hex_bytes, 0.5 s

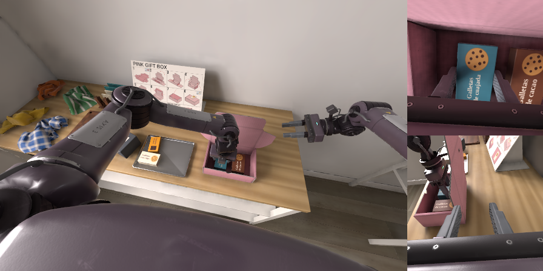R 352 508 382, -89 40 19, 21 0 98, 45. L 87 664 320, 3 99 17, 98 0 -21, 56. Base. Head 12 55. Camera 1554, 0 82 57, 100 0 0

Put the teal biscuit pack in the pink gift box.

80080080080080080096780B8008018097F880352D800800800800800
